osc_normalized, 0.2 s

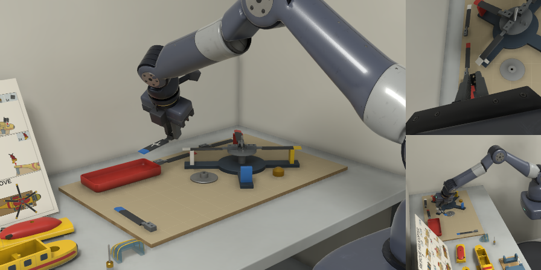R 755 41 114, 43 -40 -81, -87 -43 -25, 13. Base. Camera -385 719 533, 79 -53 -31, -56 -83 -1

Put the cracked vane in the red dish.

[0.129, 0.242, -0.105, 0.038, -0.098, -0.225, 0.99, 0.000, 0.000, 0.000]
